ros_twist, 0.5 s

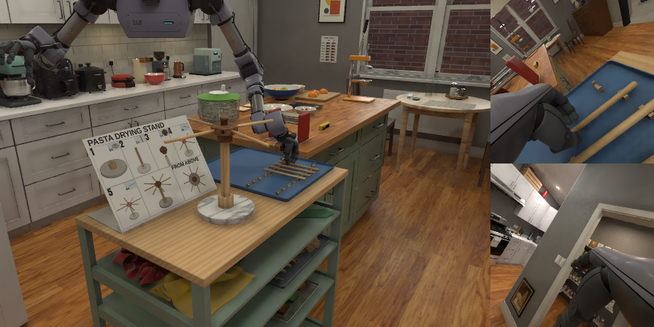R 470 -346 450, 62 9 -78, 79 -9 61, 96, tips 15 -12 123, 26 105 124, 5 106 125, -16 106 122, -40 102 103. L 115 550 27, 0 -1 -100, 79 -61 0, 19, tips 15 -30 124, 22 -64 125, 5 -64 125, -11 -40 66, -27 -38 59. Base. Camera 1696 351 592, -94 0 -34, 0 100 0

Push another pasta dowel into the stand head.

right_twist: {linear: {x: 0.000, y: 0.000, z: 0.000}, angular: {x: 0.00, y: 0.00, z: 0.00}}
right_gripper: {position: 0.096}
right_thumb: {thumb_x: 0.000, thumb_y: 0.000, thumb_z: 0.000}
right_index: {index_x: 0.000, index_y: 0.000, index_z: 0.000}
right_middle: {middle_x: 0.000, middle_y: 0.000, middle_z: 0.000}
right_ring: {ring_x: 0.000, ring_y: 0.000, ring_z: 0.000}
right_little: {little_x: 0.000, little_y: 0.000, little_z: 0.000}
left_twist: {linear: {x: 0.003, y: -0.001, z: -0.006}, angular: {x: 0.00, y: 0.00, z: 0.00}}
left_gripper: {position: 0.011}
left_thumb: {thumb_x: 0.000, thumb_y: -0.011, thumb_z: 0.000}
left_index: {index_x: 0.000, index_y: 0.010, index_z: 0.000}
left_middle: {middle_x: 0.000, middle_y: 0.010, middle_z: 0.000}
left_ring: {ring_x: 0.000, ring_y: 0.000, ring_z: 0.000}
left_little: {little_x: 0.000, little_y: 0.000, little_z: 0.000}
cmd_vel: {linear: {x: 0.000, y: 0.000}, angular: {z: 0.000}}
